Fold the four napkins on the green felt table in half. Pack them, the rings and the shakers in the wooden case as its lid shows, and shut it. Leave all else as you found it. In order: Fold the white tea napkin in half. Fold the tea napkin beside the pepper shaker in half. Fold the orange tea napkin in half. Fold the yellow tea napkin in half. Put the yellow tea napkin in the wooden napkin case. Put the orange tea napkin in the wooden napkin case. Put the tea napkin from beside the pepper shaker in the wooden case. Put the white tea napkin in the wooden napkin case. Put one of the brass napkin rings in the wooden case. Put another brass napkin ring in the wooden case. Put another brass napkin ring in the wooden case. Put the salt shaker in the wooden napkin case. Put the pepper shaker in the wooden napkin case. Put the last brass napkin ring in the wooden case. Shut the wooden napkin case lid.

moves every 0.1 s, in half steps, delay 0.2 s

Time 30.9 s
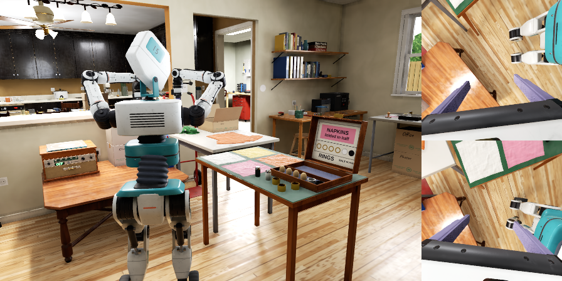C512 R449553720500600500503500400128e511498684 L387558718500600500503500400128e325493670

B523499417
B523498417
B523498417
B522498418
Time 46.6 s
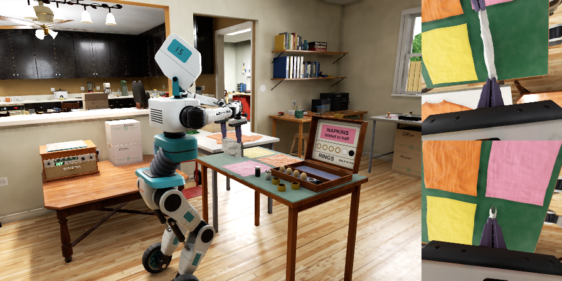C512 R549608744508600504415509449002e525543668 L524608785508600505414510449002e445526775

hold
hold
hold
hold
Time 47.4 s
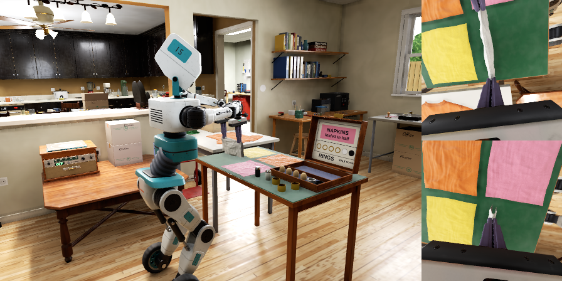C512 R549608744508600504415509449002e525543668 L524608785508600505414510449002e445526775

hold
hold
hold
hold
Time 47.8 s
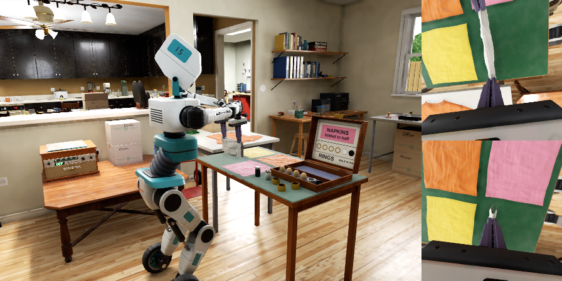C512 R549608744508600504415509449002e525543668 L524608785508600505414510449002e445526775

hold
hold
hold
hold
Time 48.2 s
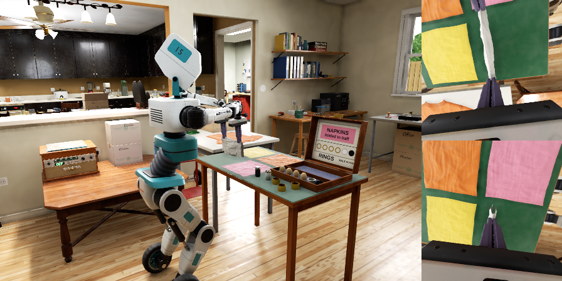C512 R549608744508600504415509449002e525543668 L524608785508600505414510449002e445526775

R497512497503502497500 L495512498503500497500
R492524495504502494500 L492526495504500494500
R489530494504500494500e531508475 L489530494503500492500
R489528494504500494500e527508477 L487528494503498492500e479498508
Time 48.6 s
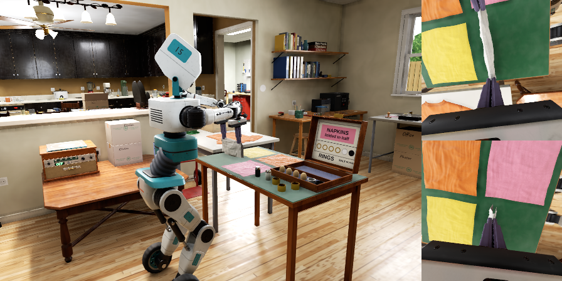C512 R548610744510599506414512450002e527543667 L524610785510599506415512449002e444526776

R483524489505500492500 L481524490505498492500e473492508
R475520484506500489500 L475520486507500491500e464498512
R469520482506500489500 L470520484506500489500
R469518482505500490500 L470518484505500490500e452510514
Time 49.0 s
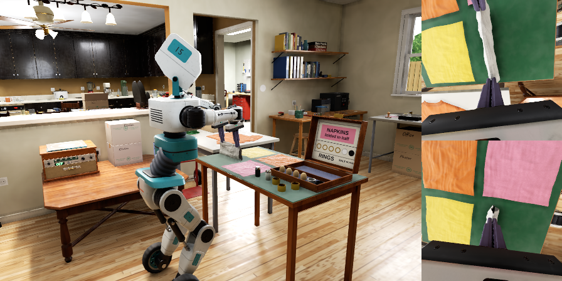C512 R545616742516598510415519450002e534546661 L520616782516598510416519449002e439526778

R472520483505500490500 L473520485506500489500e458522514
R477520485506500489500 L477520485506500489500
R478518487507500491500 L478520487506500489500
R478518487505500490500 L475520486507500491500e469520508
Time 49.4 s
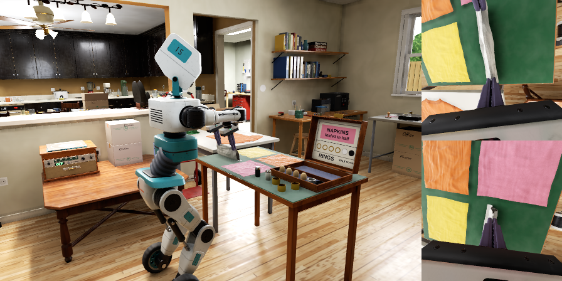C512 R538620738525596515418529451002e539547656 L514620779525596515418529451002e429528781

R478520487505500490500 L475520486507500491500e461528509
R475520486506500489500 L479518489506500489500e462526506
R478520487506500489500 L480518488506500489500
R482520488506500489500 L480520488506500489500
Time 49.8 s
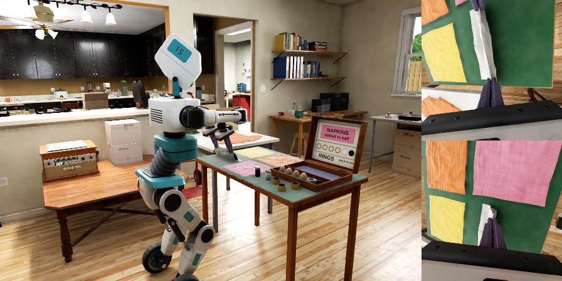C512 R533624735532593519420538453002e540549654 L509624776532593520421538452002e422533783

R480522488505500490500 L480522488506500489500
R480522488505500490500 L480522488506500489500
R480520488506500489500e492506507 L480522488506500489500
R480520488506500489500e492506507 L480522488506500489500e470534501
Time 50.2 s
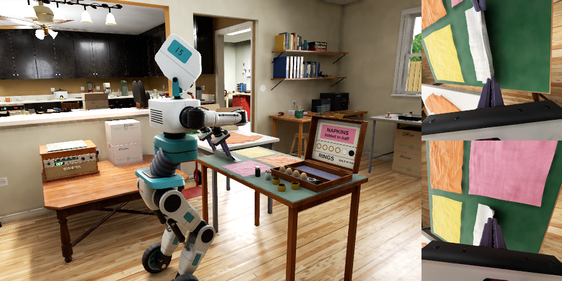C512 R529629733540589524424546455002e540551654 L505629773540588524424547455002e415537783

R480522488506500489500e489510511 L479522489506500489500e470538499
R479524489506500489500 L479522489506500489500e473530498
R478522487506500489500 L480522488506500489500
R480520488505500490500 L480522488507500491500
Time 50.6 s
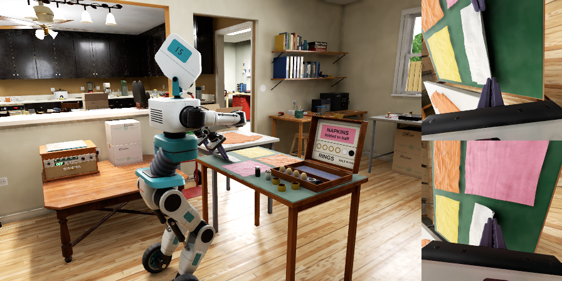C512 R525633730547583528428555458002e538553656 L500633771547583528429555457002e409544783

R488512492503500492500 L486512492504500494500
R497504497501500497500
hold
hold
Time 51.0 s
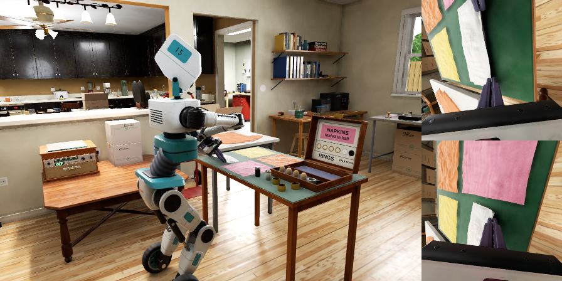C512 R521637728553579531432561460002e536556658 L497637768552579531432561459002e406548783

R500500500
hold
hold
L501498502
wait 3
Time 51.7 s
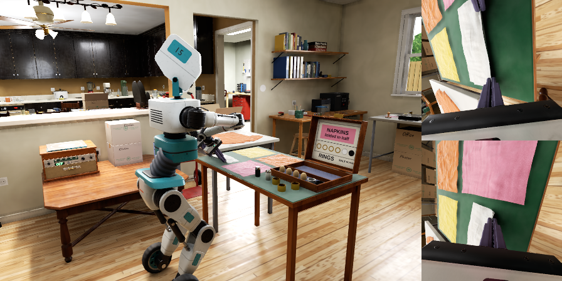C512 R521637728552579531432561460002e536556658 L497637769552579531432561459002e406548783

R500500500500500500516 L500500500500500500516
R500498500 L497500499
R499498498 L497498499
R499498498
hold
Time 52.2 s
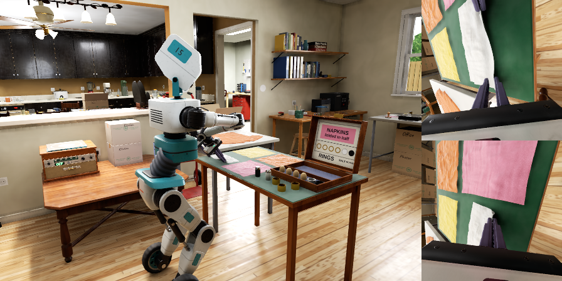C512 R521637728552579531432561459002e536556658 L497637769552579531432561459018e405548783

R500498500 L499498498
R500496500
R499496498 L499496498
R493496494497500503500 L492494497499500503500
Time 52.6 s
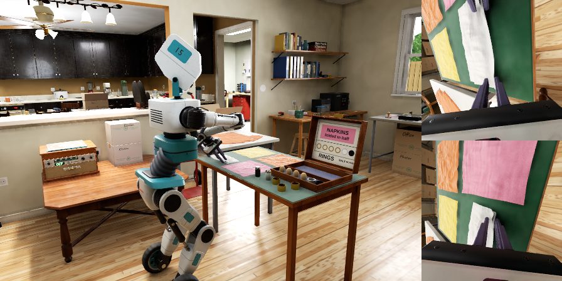C512 R521636728552579531432561460018e536556658 L497636768552580531432561459018e405548783

R486492491496500506500 L486492492496500506500
R483490489497500508500 L483490489494500507500
R483490489497500508500 L483490489495500508500
R483490489495500508500 L483492489497500508500
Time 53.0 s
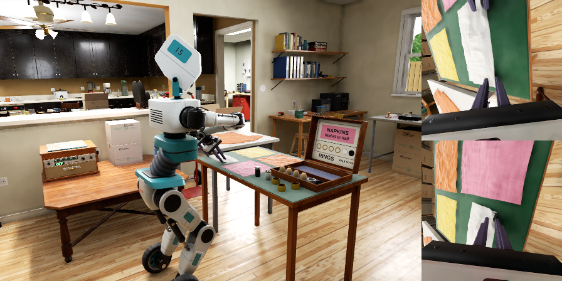C512 R519635726550581530430558458018e537556657 L495635767550582530430558458018e404547783

R484488491495500508500 L484488491497500508500
R489480494492500512500 L490478495492500512500
R497468497489500517500 L497468499489500517500
R500462500488500520500e513472489 L500462500490500519500
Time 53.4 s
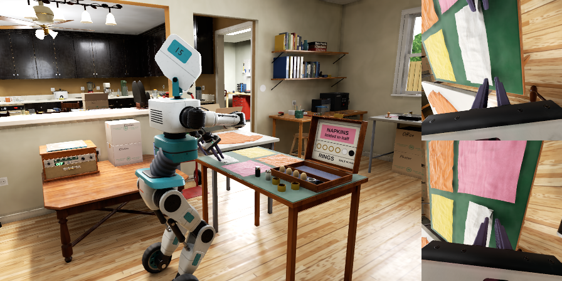C512 R515632724544586526426552456018e538554656 L491632765544586527427552456018e402545782

R501460502490500519500 L499460498488500520500
R500460500490500519500 L500460500488500520500
R504460499488500520500 L504460499488500520500
R519448495489500517500 L519448493490500519500
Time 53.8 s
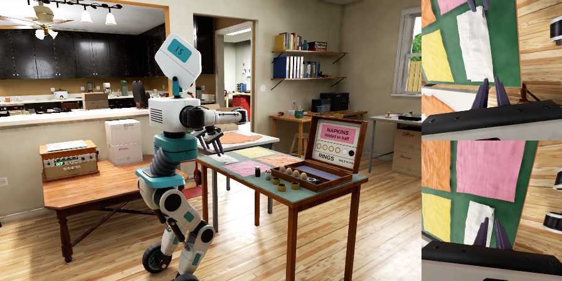C512 R515624724532593519420537452018e540549654 L491624765532593519420537452018e404539783

R534434487489500517500 L534434487489500517500
R541426484489500517500 L541426484489500517500
R542428486489500517500 L541426484489500517500
R542428486491500516500 L541428484489500517500
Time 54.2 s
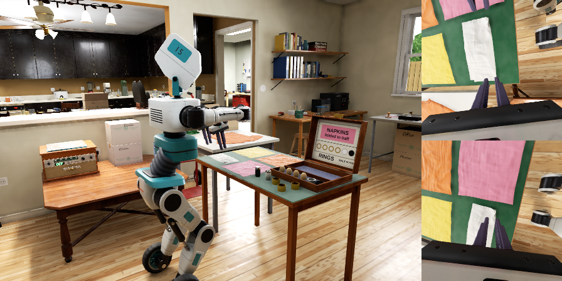C512 R520611722518598511416521450018e544545650 L496611763519598511416522450018e412533783

R542426486491500516500 L541428484491500516500
R541426484489502515500 L541426484491500516500
R539432485491502514500 L539430485491500514500
R522458491495500508500 L524458491495500508500
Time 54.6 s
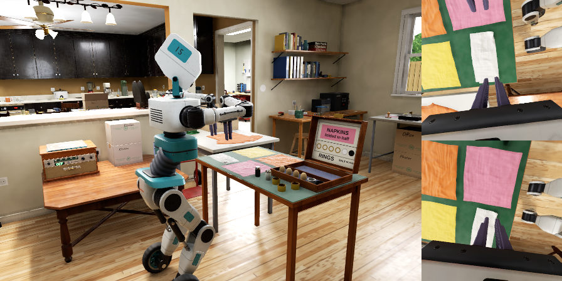C512 R529595719505600504414507449018e547539645 L505595760506600504414507449018e427525780

hold
R499500503 L499500503500500500500
hold
R502502499500500500500
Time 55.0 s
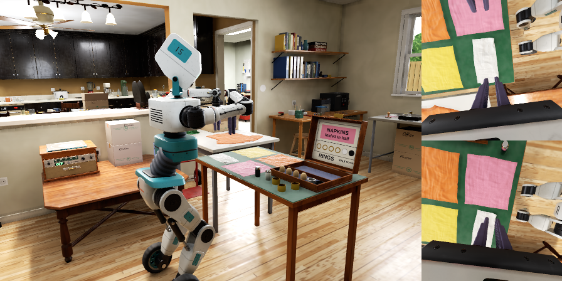C512 R533587717500600500414500449018e547535645 L509587758501600500414501449018e436521777

R505504496500500500522 L503504497500500500522
R523520476e516506475 L523522476
R542538454e529514448 L542538454
R553546443 L553546443
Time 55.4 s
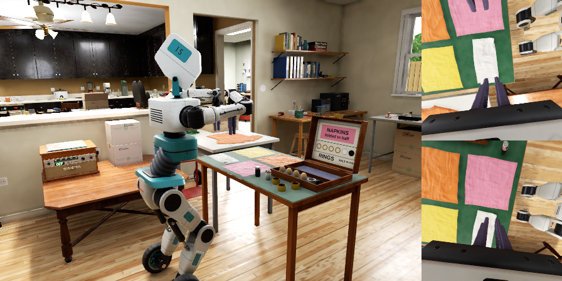C512 R534588717500600500414500449018e547535644 L510588758501600500414500449018e436521777

R553546443 L553546443
R549546444 L549546444500500500500e564510471
R549546444 L551546444e562510467
R550546442 L553546443
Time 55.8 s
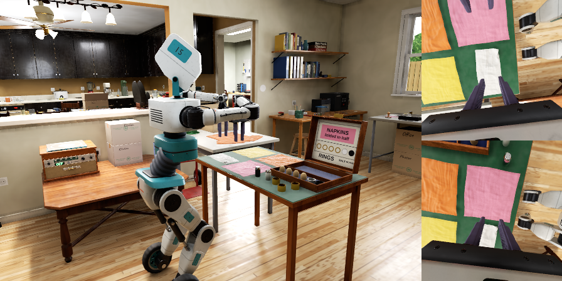C512 R546598705500600501414500449040e553539632 L521598745500600500414500449040e449524773

R552544441498500501500 L551546444
R553544443 L551544444
R549546444 L549546444
R539552451 L541552450
